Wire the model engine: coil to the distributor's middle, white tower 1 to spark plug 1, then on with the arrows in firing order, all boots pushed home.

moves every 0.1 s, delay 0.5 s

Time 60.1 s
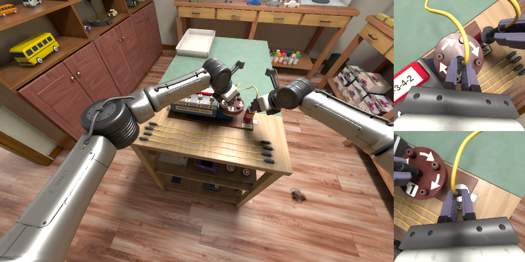C553 R561606363475579557592500539013e609564264 L536603368545584529555500416012e448569308

R501500497 L499499498
R502494496 L497495498
R503486492499499498500e505487494 L494487496499500502500
R504480486497498496500 L491480492499501504500
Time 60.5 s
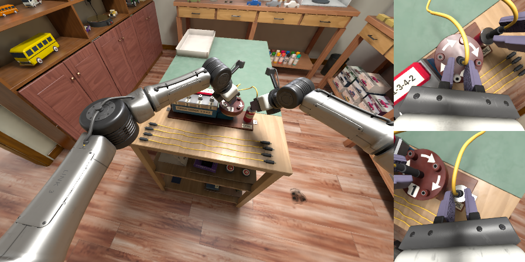C553 R561605364475578557592500539022e609564264 L536602368545584530555501416021e448569308

R503478480495496494500 L490477486499503507500
R501481476492494491500 L489480481498505510500
R500486475490493488500 L486485478497506513500e495478498
R500492475489492486500 L478491480496507516500
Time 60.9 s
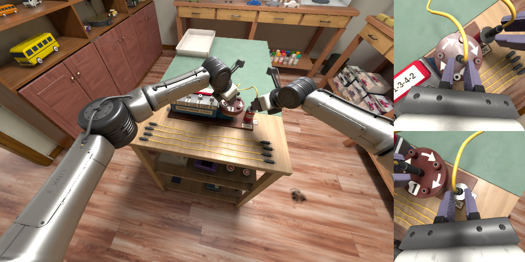C553 R562604362475579557592500540022e609564263 L535601367545584530555501416021e447568308

R501498477488492486500 L469498484496507517500
R503503479488492486500 L461505487496507518500
R505506481488491486500 L457508490497507518500
R505507482488491485500e491489504 L456508491496508518500
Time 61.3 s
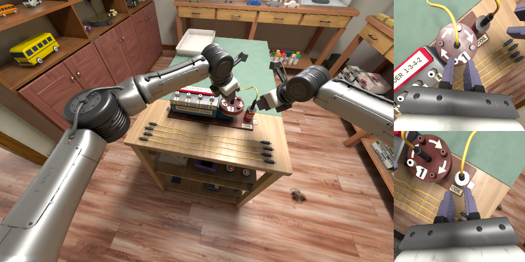C553 R563595352482587547588493547022e611554260 L530591360534591525549506413021e443560308

R505506482488492485500e490488504 L456509491496508518500
R504506482488492485500 L456508491496507517500
R505506482488492486500 L456509492496507517500e481495498
R505506482488491486500 L456508493496507518500e482493497
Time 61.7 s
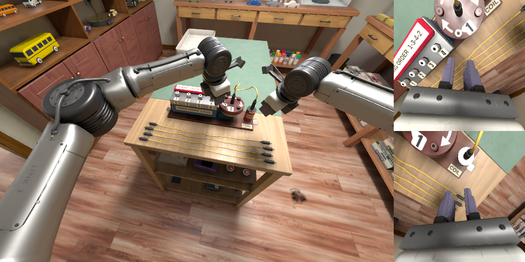C553 R564595344494595532581485557022e610550260 L517591355516597519539512409021e439556308

R505507486488491486500 L458509495497508518500e484495497
R505508490489492485500 L459511499497508517500e486498498
R507510495489492485500 L459513503496507517500
R507511499488492486500 L461514506496507517500
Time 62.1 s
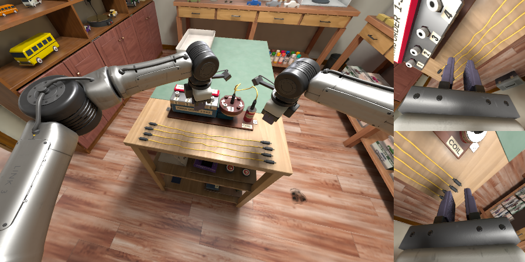C553 R566597337512598516569480570022e606546262 L499595351493599514526515405021e431554307

R508514502488492486500 L462516508497507518500e495499499
R507513502488491486500 L462516509497507518500e497491497
R507513502488491486500 L462514509497507517500e497494498
R507513502489492485500 L462514509497508517500e495500499
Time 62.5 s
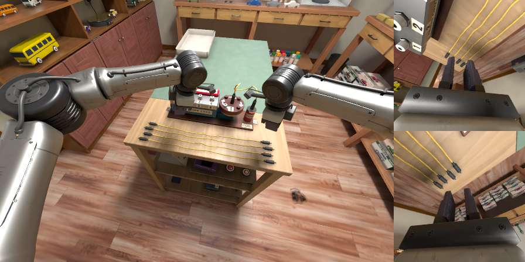C553 R568601331533594501554480582022e600544266 L479600350467594511509515401021e422552306

R507513502489492485500 L463516508497508517500
R507514502489491486500 L466517508497507517500
R506517502489492487500 L473519509497506515500
R504519502491493488500 L483520509497505512500
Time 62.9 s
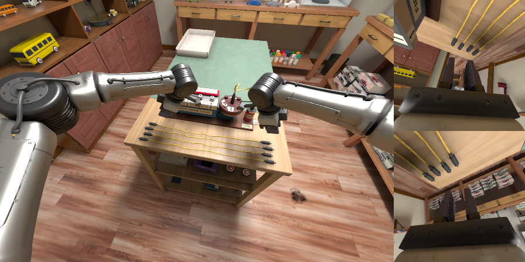C553 R571606332552585490539486591022e592547271 L463606354446583511496511401021e420551305

R502519502493494491500 L492518508498504509500
R500516501495496494500 L499514506499503506500
R500511500 L501509504
hold
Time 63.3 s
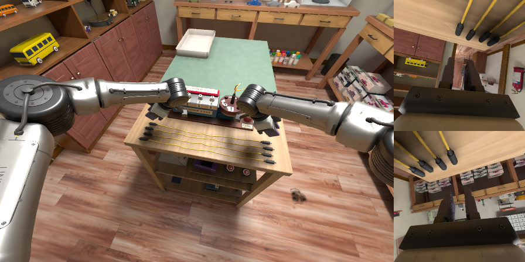C553 R574613333569570485526495596022e584551276 L449613357429569514484504401021e419554306

L500501500
R500500500500500499500
hold
R500500500500500500500 L500500500500500501500
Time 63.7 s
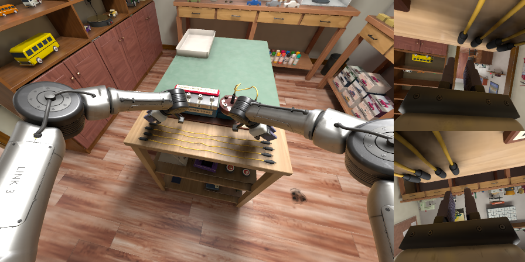C553 R575619333577562484520500598022e580556279 L447619360423562516479500402021e423558307

hold
hold
R500506500e496501502 L500506500
R500513500 L500513501
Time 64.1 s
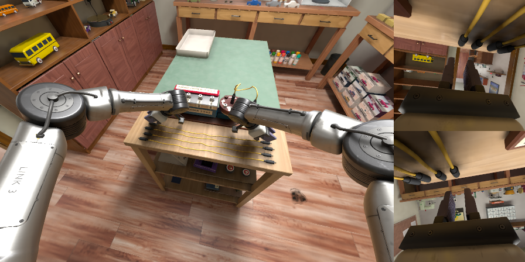C553 R575620333577561484520500598022e579557279 L447620360423562516479500402021e423558307

R500518499 L500519501500501500500
R501520499500501500500 L500520501
R501516499 L500516500
R500509500 L500509500
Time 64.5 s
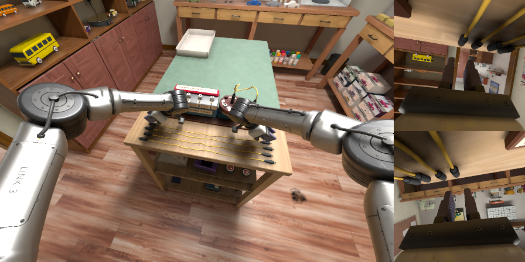C553 R575620333577562484520500598022e580556279 L447620360423561516479500402021e423558307

L500504500
Le502498500
R500500500
R500500500500500500479 L500499500500500500479
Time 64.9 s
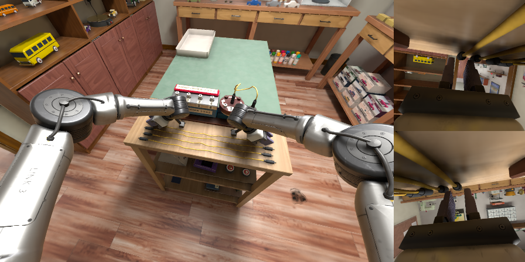C553 R575628333577562483521500598022e578561280 L447628360423561517478500402021e424563308

hold
hold
hold
hold
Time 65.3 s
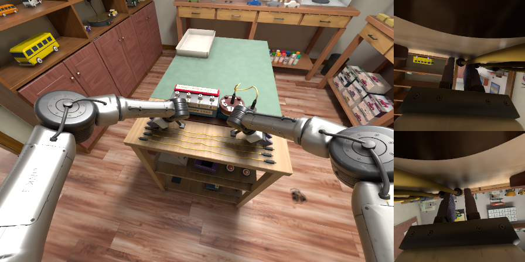C553 R575628333577562483521500598022e578562280 L447629360423561517478500402021e425563308

hold
hold
hold
hold
